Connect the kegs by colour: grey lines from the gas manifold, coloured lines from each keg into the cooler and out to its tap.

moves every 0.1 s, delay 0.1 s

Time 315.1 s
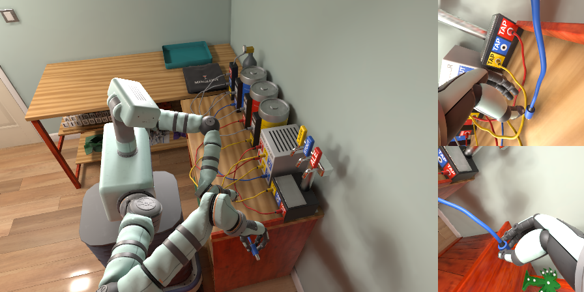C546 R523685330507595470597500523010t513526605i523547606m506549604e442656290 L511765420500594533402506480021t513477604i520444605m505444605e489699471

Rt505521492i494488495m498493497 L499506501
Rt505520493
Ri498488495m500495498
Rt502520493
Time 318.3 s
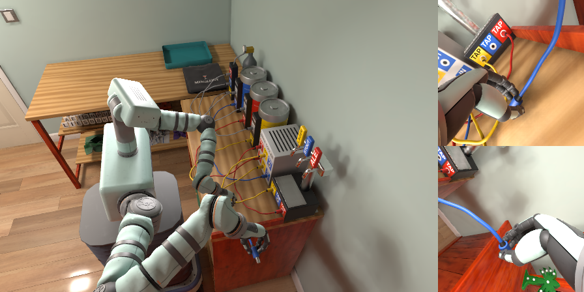C546 R523685330507595469597500523010t512526604i521549606m505550604e442656290 L510774420506600498401506487017t513476604i520447605m505446605e485711490

Lt500496500i500505500m500505500
Lt500501500i500501500m500505500
Lt500499500i500502500m500501500
Lt501490497i499505498m500503498
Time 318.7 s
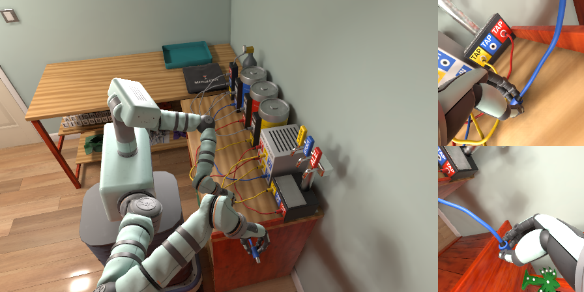C546 R523685330507595469597500523010t512526604i521549606m505550604e442656290 L510774420506600498401506487014t513476605i520449606m505449606e485711490

Rt503519493i497487495 Lt502480493i498509496m500506496
Lt503475490i498512495m499510495
hold
hold
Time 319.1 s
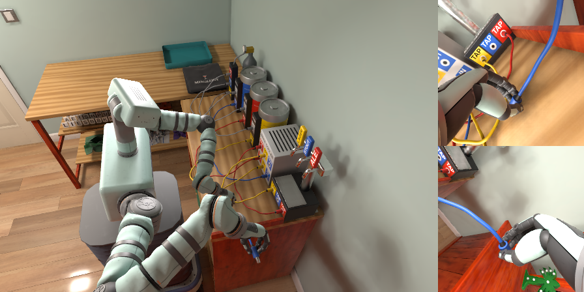C546 R523685330507595469597500523010t512526605i522548606m506550604e442656290 L509774420506600498401506487010t513472604i521451605m505450604e485711490

hold
L498498501t502478491
R498499501 L498494501
R498500502 L499487501
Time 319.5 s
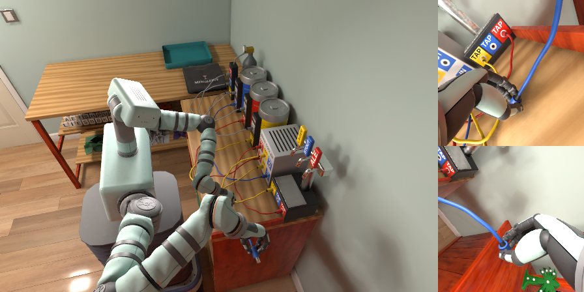C546 R523685330507595469597500523010t512526605i522548606m506550604e442656290 L509773420506600498401506487009t513472604i521451605m505450604e485711490

R498502505 L499472502
R497506510 L498458504
R494510518 L498450506e505465508
R492514526t504519493i496487495 L497446508500501500500
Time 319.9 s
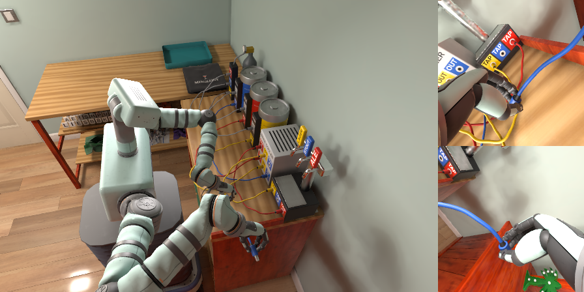C546 R522688334507595469597500523010t512526605i522548606m506550605e444656290 L509757422506600498401506487009t513472604i521451605m504450604e486700493

R491517535500496500500t504521492m500493497 L497444511501504500500
R491518542500490500500t505523491i495486494m499492497 L497445513502508499500
R494519546500484500500t505525489i495484493m499491496 L499446515504515498500
R497519548500479500500t505526489m499490496 L501449516506520498500
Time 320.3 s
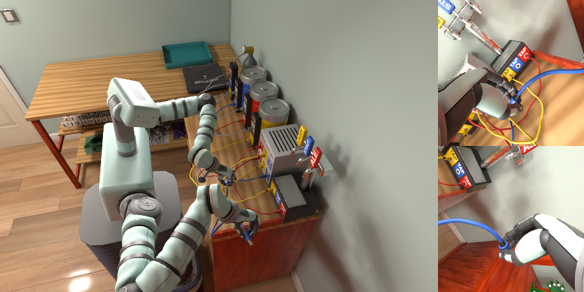C546 R520697351512595470593500537010t513527604i519549606m505549604e458660291 L509733427508600500400508501009t512472604i521451605m504449604e485684502

R499519549500476500500t504519493i499488496m500494498 L503461517506523497500
R501519548500475500500t503520493m500494498 L505475517506524497500
R502519549501474500500t503523491i499486494m500493497 L506487517506524497500
R502519549501474499500t503525490i497484493m499491496 L506495517506523497500e483519526
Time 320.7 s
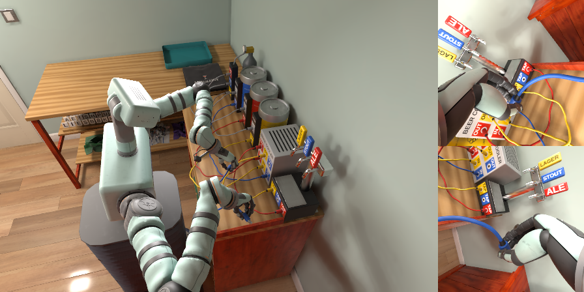C546 R522706373522595476573500569010t514526605i520549606m506549605e478670295 L511721434514599506408511537009t512472604i521451605m504449605e478682515

R501519548500475499500t503526489i496483493e539527522 L505499517506523497500e482520525
R500519547500475500500i496484494e537528526 L505499517505524497500e481515523
R501519547500475500500i498484494 L505499517505524497500
R502521546501475499500 L506501517506524497500
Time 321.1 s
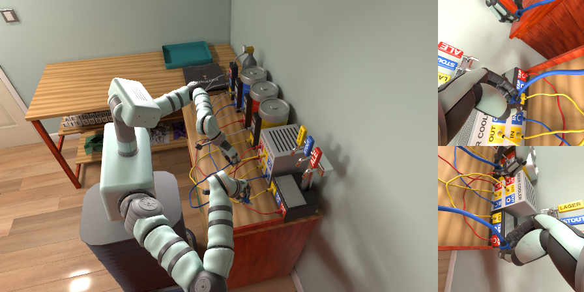C546 R523715394530594486542501591010t513527604i519549607m505549605e495683307 L515721442521598508427510568009t512472604i521451605m504449605e470689526

R505528544501475499500 L509506516506524497500
R509537539500475499500 L511513515506524497500
R515544531500475499500 L516519514506524496500
R521548523501475500500 L521522512506523496500
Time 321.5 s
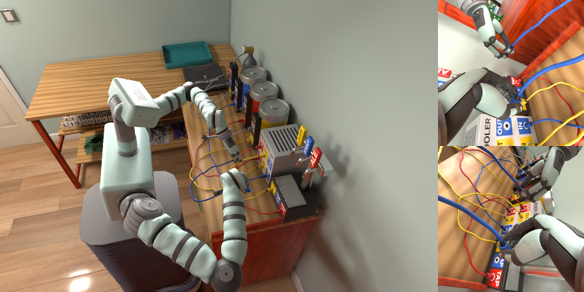C546 R528731412533594498504501600009t513527604i522548606m505549605e503700318 L521727448528596507457506590009t512472604i521451605m504449605e465695530

R523548514501478500500 L523523509506521497500
R524547507500481499500 L524523507505519497500
R525547504500487499500 L523523506503512498500
R525545504500494499500i495484493m499490495 L523522506502506498500
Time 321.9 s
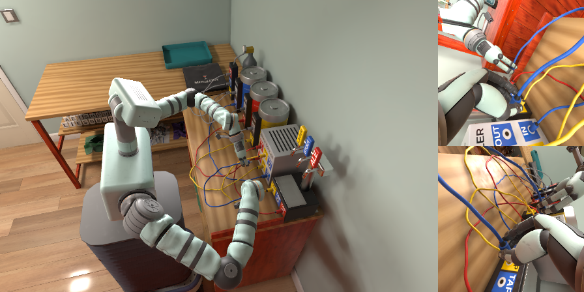C546 R539753418532594508476500597009t513527604i522548606m505549605e503714326 L532738452533594505482501598009t512472604i521451605m504449605e467702527

R523537504 L522518506
R521527503 L520513505
R515514501 L513506503
R508504500 L507501501
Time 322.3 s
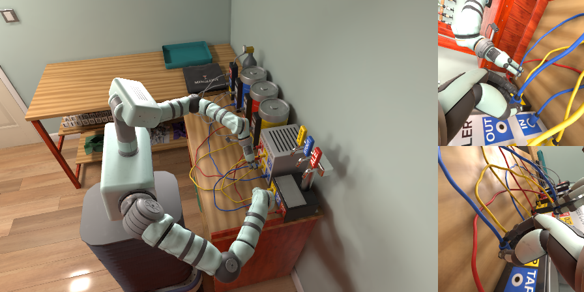C546 R548766419532594509474500597009t513526604i521548606m505549605e503721332 L541745454534594505484501599009t512472604i521451605m504449605e470706522

Rt504523491i496486494m500492496
Rt503519493i497488495m500494497 L499498500
hold
Rm500494498
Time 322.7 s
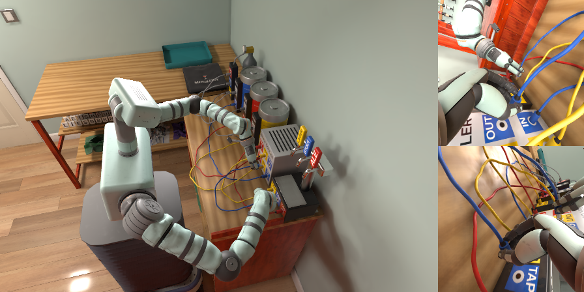C546 R549766419533594509474500597010t513526605i521549606m505549604e503721332 L542745454534594505484500599009t512472604i521451605m504449605e470706522

hold
hold
R499498499
R500498499
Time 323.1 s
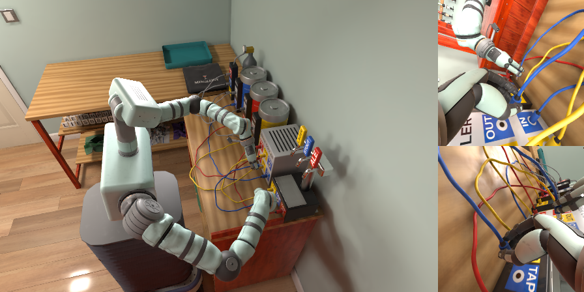C546 R549766419533594508474500597010t513526604i521549606m506550605e503721332 L542745454534594505484500599009t512472604i521451605m504449605e470706522

L499498499
hold
hold
hold
R504498500501502496500 L505500500501500498500
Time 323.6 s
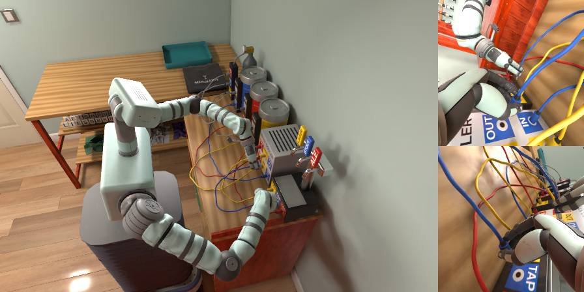C546 R549766419533594508474500597010t513527604i521549606m506550605e503721332 L542745454534594505484500599009t512472604i521451605m504449605e470706522

R510499501502505493500 L511501501501499496500
R512500501502506492500 L513500500501498495500
R512499501502505492500 L513500501501498495500
R511498502501503495500 L511500501501499496500t503478491i497512495
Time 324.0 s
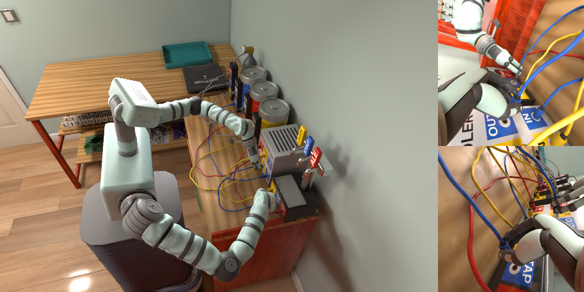C546 R554766419542590508481500598010t513527604i521549606m506550605e503723332 L547746454539592507482500598009t512472604i521451605m504449605e472708520

R509498502 L509499502
R507498502 L507498502
R506499501 L506498501
R506499502 L506498501
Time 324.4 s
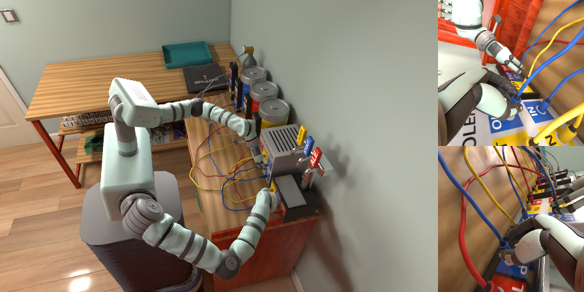C546 R558766420545589508483500598010t513527604i521549606m506550605e503723335 L551746455541591508482500598009t513472604i520451605m504450604e473708517

R506498502t504520493i496487495m499492497 L507498502
R505498501t503522491i496486494m499491496 L506499502500499500500
Rt502524490i496484494m499490496
Rt503525489m499490495
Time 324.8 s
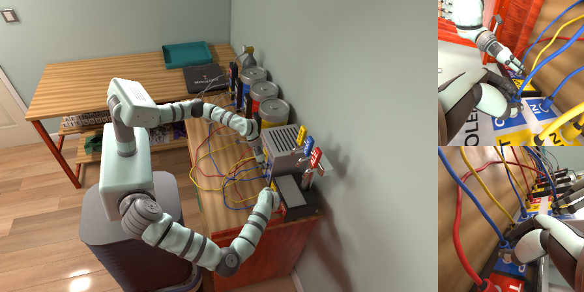C546 R560766421545589508482500598010t514527604i520549606m506549605e504723336 L553746455541591508481500598009t514472604i521451605m505450604e474708516

hold
Rt502519493i498488496m499492497 Lt500483494i498509497m500508497
R501499499t500506498i500496498m500497499 L500499501t500494498i499503499m500503499
R500499499t500499500i501500500m501500500 L498499501t500501500i500499500m500499500
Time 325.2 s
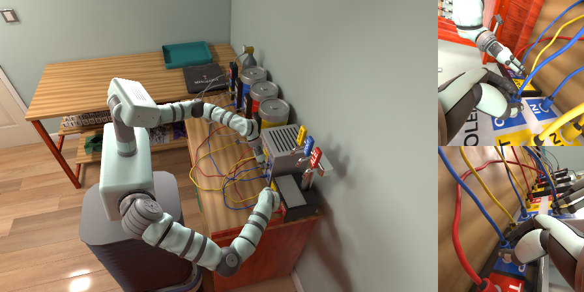C546 R560766421545589508482500598010t514527604i519550607m505550605e504723336 L553746455541591508481500598010t514472604i521450605m505449605e474708516

R499499499t500499500i500501500m500501500 L498500501t500501500i500499500m500499500
R498499499t500499500i499502500m500502500 L497500500500501500500t500502500i500499500m500498500
R495499498498496501500t500498500i499502500m500502500 L494499499501504501500i500499500
R491500496497490503500t500497500i499503500m500503500 L492499499502507503500
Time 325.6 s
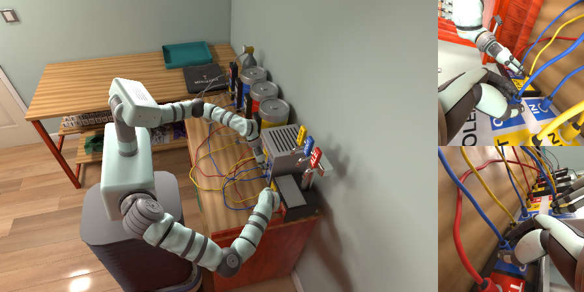C546 R560767420544589508480501598015t514524605i519552607m506552605e504722336 L552746455541591507484499599015t514475604i521448605m505447605e473708517

R489500496496487504500 L490499499503510503500
R489501496495487504500t500499500i500502499m500501500 L490499499503511503500i500498500
R491501497495488504500t499501500i501503499 L492499499503509504500t499501500m500499500
R493500498496490503500t499502500i501501499 L494499499502508503500i499498500
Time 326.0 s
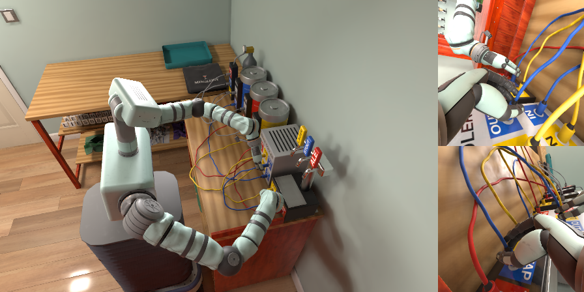C546 R555768419537592510461506592019t514522605i519555606m506554605e505721337 L549747455537593506499494600016t514475604i521447605m505447605e475707516

R496499499498495502500m500501500
hold
L498498500m501499500
hold
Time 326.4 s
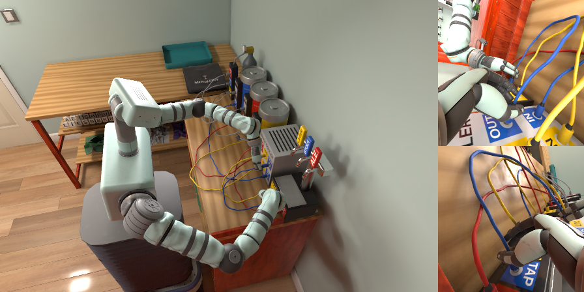C546 R554768419535593510457507590018t513524605i520555606m506555605e506720338 L548747454536593505503494600018t513476604i520446605m505446605e475707516

Rt499503500i500497500m499497500 Lt500498500i500503500m500502500
R500498500t499505500i500494500m499495500 L499499499501500500500t500496500i500505500m500504500
Rm500495500 Li500505500m500504500
Rt500505500i500494500m500495500 Li500505500m500504501
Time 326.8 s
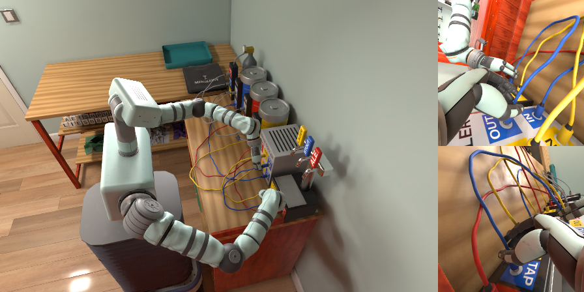C546 R555768419535593510457507590010t512528605i520550606m505551605e506720338 L548747454536593506503493600011t513473604i520450605m505449605e475706515

R499498499t500505500i500494500m500495500 Lt499497501i500505500m500504501
Rt500505500i500494500m500495500 Li500505500m500505500
Rt500505500i500493499m500495500 Lt500496500i500506499m500506499
Rt500502500i500492498m500500499 Lt500494499i500507499m500506499
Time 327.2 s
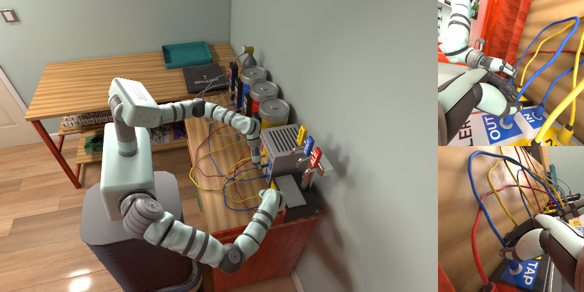C546 R554768418535593510457506590004t513530606i521546607m505546606e506720338 L548747454536593506503493600005t513471605i520454606m505454606e475706515

Rt501508497i499494498m500496498 Lt500499500i500507499m500501500
Rt501518493i497490496m499492496 Li499507498
R500499500t501521492i496489496m499491496 L500499501t501484495i497508497m499507497
R502498502 L503498501t503471487i495513494m498514493
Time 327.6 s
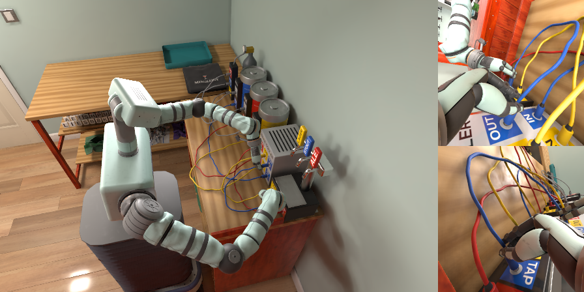C546 R555768418535593510457506590002t513530605i521544606m505545605e506720338 L548747454536593506503493600002t512472605i521458605m505456605e475706515

R505498503t502522492i496489496m499491496 L506497502t505462479i493517491m498518489
R510498504t503526489i495487494m499489494 L511497503500500500500m497517490
R513498504t503529487i495485494m499488494 L514499503t504465481
R513498503t504531484i496483492m500486492 L513499503
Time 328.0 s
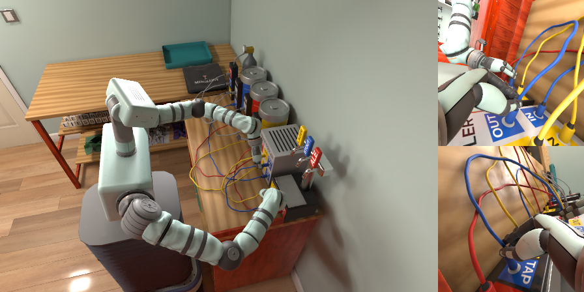C546 R556767419535593510457507590001t513531605i518545606m502546606e507720341 L549745454536593506503493600000t516465604i521458606m506457605e477706513

R510500503t504533482i497481491m502484491 L512500503
R510498501499500499500t505536480i496480490m502483490 L509499504
L509498506m497517489
R509499500m499482489 L509499507
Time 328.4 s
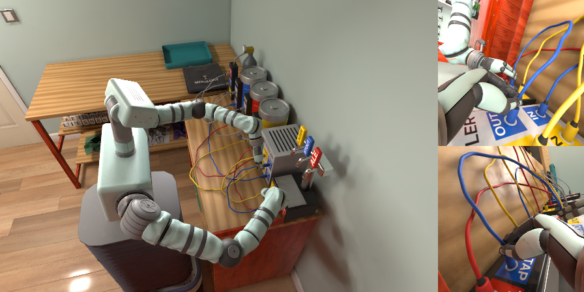C546 R557766420535593509457507590000t516533605i521545606m505546606e507719342 L550745454536593505503493600000t517464603i521457606m506456606e477706512

R510500499t502534480 L509500507
R510501500
R509502501 L510502506
R509501501 L510501505
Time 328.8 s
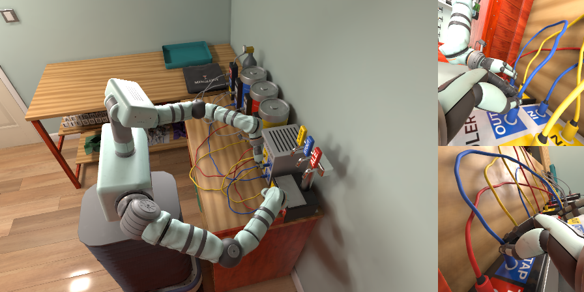C546 R557766419535593510457507590000t516534605i522545606m506547606e507719342 L550745454536593505503493600000t517463603i522456606m506455606e477706512

R508500501 L509500505
R504500501 L505500503
R499501500 L500501502
R497501499 L498501502
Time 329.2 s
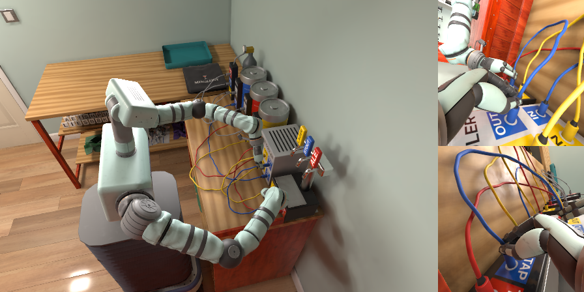C546 R557767419535593509457507590000t516534605i521545606m505546606e507719341 L550746454536593506503493600000t517463603i521456606m506456606e477706513

R497500499 L498500502
R498499500500500500500 L499499502
R500499500 L500499503
hold
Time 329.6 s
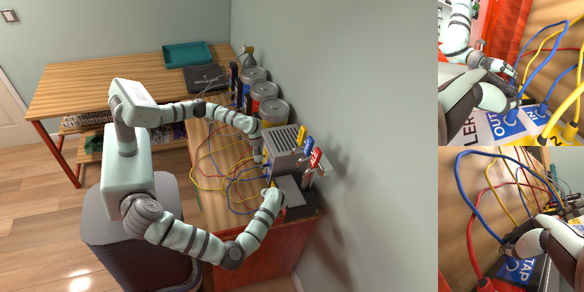C546 R557767419535593510457507590000t516534605i521545606m505546606e507719340 L550746454536593506503493600000t517463603i521456606m506456606e476706514

hold
L499499500500500500500
hold
L499499501
hold
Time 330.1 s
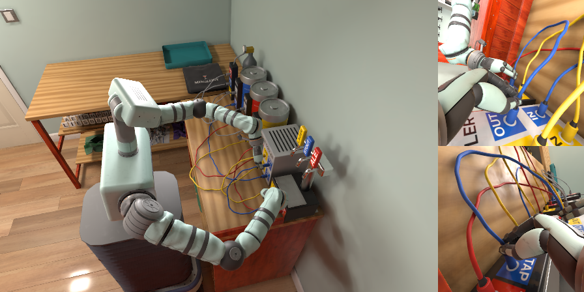C546 R557767419535593509457507590000t516534605i521545606m505546606e507719340 L550746454536593505503493600000t517463603i521457606m506456606e476706514

L499498500
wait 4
Rt501528485i495485493m499486492 Lt500477487i495514493m498512492
Rt498506496i498502499m500503498 Lt498498497i499497499m500496498
Rt497482500i500520500m500519500 Lt496521501i501479501m501479500
Rt497475500i500522499m501524500 Lt496529502i500475500m499477500
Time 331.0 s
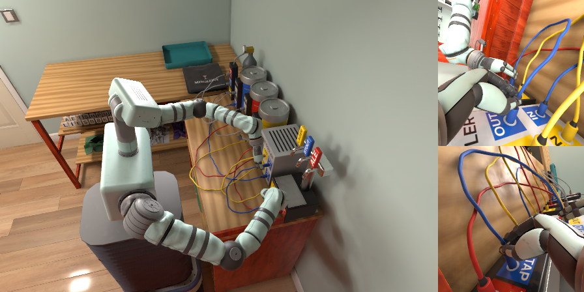C546 R557767419535593509457507590007t515531604i520550606m505552605e507719340 L550746454536593506503493600005t516467603i521451606m506450605e476706514

Rt498473500i499522499m500521500 Lt496530501i499476499m499478501
Rt499486500i499511499m500510500 Lt498515500i498488499m499489500
Rt500495500m500503500 Lt499505500i499496500
Lt500499500m500499500
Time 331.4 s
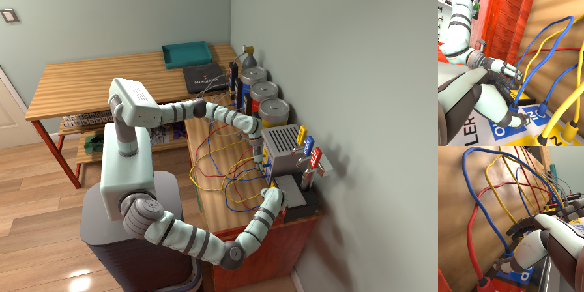C546 R557767419535593509457507590051t512507605i520571605m505571605e507719340 L550745454536593506503493600052t512493605i520429606m505429605e476706514

R499498500m500499500 L499499501i500501500
L499498502
R494491499 L494492501
R486481497 L487482498
R477471494 L478475495
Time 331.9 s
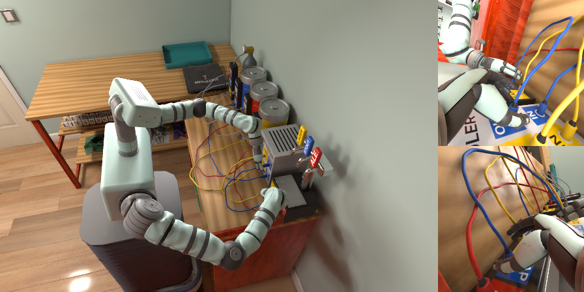C546 R555765419535593509457507590051t513508605i520571605m505571605e507718337 L549743454536593506503493600050t513492605i520430606m505429605e475704516

R470464492 L470472493
R466460492 L466472492
R466459492 L465474492
R466460493 L465481493
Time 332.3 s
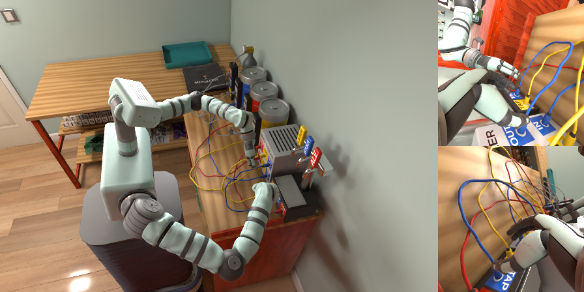C546 R542749416536593509457508590051t513508605i520571605m505571605e506709326 L536732452537593506503493600050t513492605i520430606m505429605e471697523

R466462492 L466490493
R467469492 L467496493500500501500
R469479493 L469498493
R476489495 L476498494
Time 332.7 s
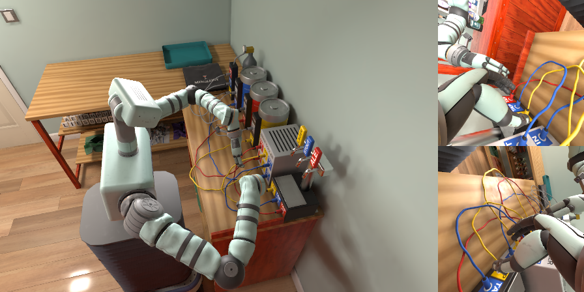C546 R528735413536593509457508590051t513508605i520571605m505571605e504701319 L521728449536593506502492600050t513492605i520430606m505429605e466695528

R485495497 L486499497
R494498499 L493499499
R498499500
hold
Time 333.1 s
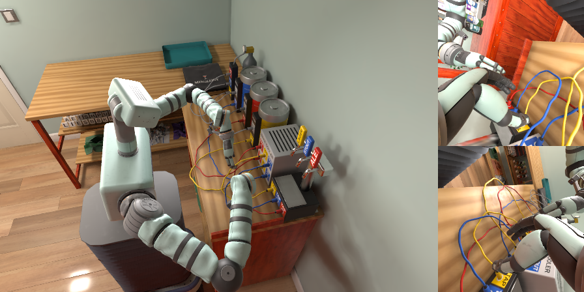C546 R523733412535593509457507590051t513508605i520571605m505571605e503700318 L516728448536593506503493600050t513492605i520430606m505429605e465694529

hold
hold
hold
hold
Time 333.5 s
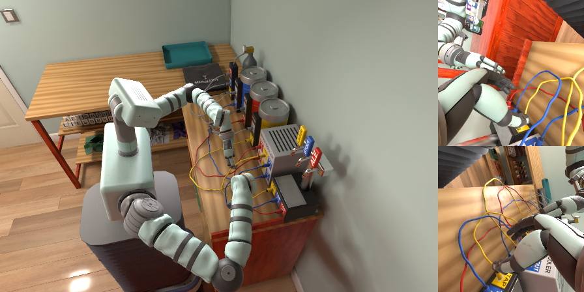C546 R523733412535593509457507590051t513508605i520571605m505571605e503700318 L516728448536593506503493600050t513492605i520430606m505429605e465694529

hold
hold
hold
hold
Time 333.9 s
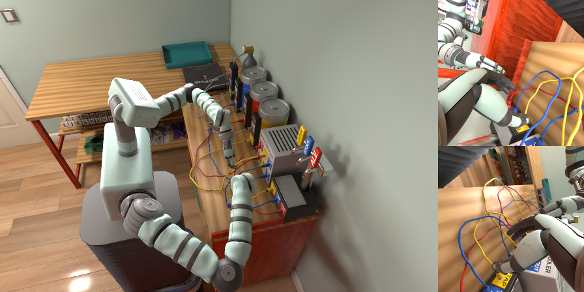C546 R523733412535593509457507590051t513508605i520571605m505571605e503700318 L516728448536593506503493600050t513492605i520430606m505429605e465694529

done
